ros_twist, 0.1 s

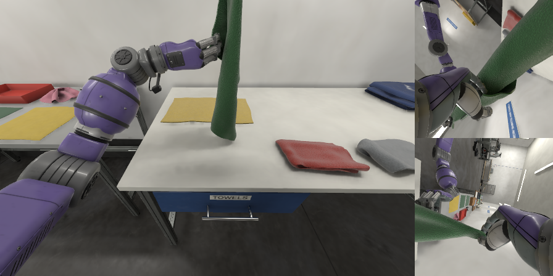R 678 -65 1312, 78 46 -42, -45 88 13, 0, tips 18 43 122, 21 59 125, 4 57 125, -12 53 122. L 682 -7 1111, 76 -61 22, 63 78 -3, 34, tips 15 -22 124, 21 -71 125, 4 -72 125, -13 -72 122. Base. Head 0 40. Camera 209 0 1170, 76 0 -65, 0 -100 0

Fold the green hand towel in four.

right_twist: {linear: {x: 0.000, y: 0.000, z: 0.000}, angular: {x: 0.00, y: 0.00, z: 0.00}}
right_gripper: {position: 0.000}
right_thumb: {thumb_x: 0.000, thumb_y: 0.000, thumb_z: 0.000}
right_index: {index_x: 0.000, index_y: 0.000, index_z: 0.000}
right_middle: {middle_x: 0.000, middle_y: 0.000, middle_z: 0.000}
right_ring: {ring_x: 0.000, ring_y: 0.000, ring_z: 0.000}
left_twist: {linear: {x: 0.043, y: -0.039, z: 0.015}, angular: {x: 0.00, y: 0.00, z: 0.00}}
left_gripper: {position: 0.034}
left_thumb: {thumb_x: 0.000, thumb_y: 0.000, thumb_z: 0.000}
left_index: {index_x: 0.000, index_y: 0.000, index_z: 0.000}
left_middle: {middle_x: 0.000, middle_y: 0.000, middle_z: 0.000}
left_ring: {ring_x: 0.000, ring_y: 0.000, ring_z: 0.000}
cmd_vel: {linear: {x: 0.000, y: 0.000}, angular: {z: 0.00}}
head: {pan: 0.00, tilt: 0.00}
